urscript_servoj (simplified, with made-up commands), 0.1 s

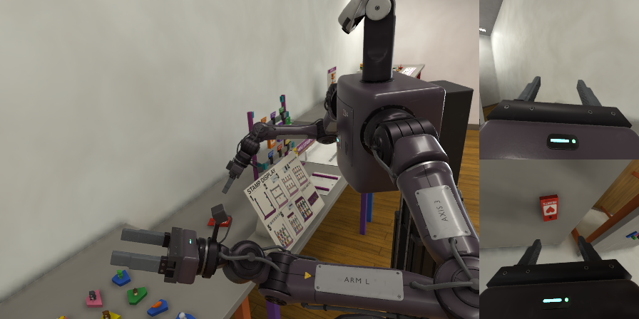R joints -3 49 6 100 -58 -26 -97, 530 -363 162, 58 20 -79, 2 97 26, 73. L joints -3 66 -15 111 42 -14 40, 604 416 483, 92 14 37, 22 -96 -17, 74. Torso joints 785. Base. Camera 359 841 800, 8 -92 -39, -99 -3 -11
right: servoj([-0.0490, 0.8564, 0.1033, 1.7471, -1.0203, -0.4505, -1.6990])
right: rq_move(85)
left: servoj([-0.0470, 1.1567, -0.2624, 1.9450, 0.7405, -0.2438, 0.7026])
left: rq_move(84)
set_torso([0.785])
set_base([0.000, 0.000, 0.0000])

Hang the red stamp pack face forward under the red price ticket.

right: servoj([0.2160, 0.7946, -0.1150, 1.4966, -1.0505, -0.5504, -1.7493])
left: servoj([-0.0474, 1.1572, -0.2620, 1.9448, 0.7401, -0.2433, 0.7036])
set_base([0.000, 0.000, -0.0004])
